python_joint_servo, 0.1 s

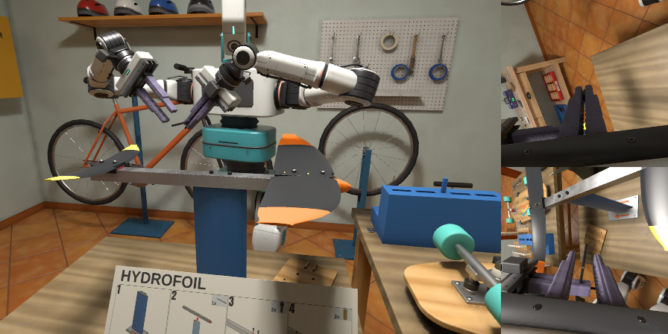R joints 95 44 -71 102 -60 72 62, 440 -27 500, 0 70 -71, 0 -71 -70, 29. L joints 96 46 -76 120 -66 60 -105, 365 -8 465, 0 -70 -71, 0 71 -70, 4. Torso joints 379. Base. Camera 1127 520 588, -88 -38 -27, -40 92 1
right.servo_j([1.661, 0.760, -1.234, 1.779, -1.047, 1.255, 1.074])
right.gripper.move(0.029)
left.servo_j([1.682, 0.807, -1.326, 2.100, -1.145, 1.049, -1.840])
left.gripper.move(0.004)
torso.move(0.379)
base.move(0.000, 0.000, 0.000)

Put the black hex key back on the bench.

right.servo_j([1.657, 0.756, -1.237, 1.782, -1.053, 1.247, 1.077])
left.gripper.move(0.000)
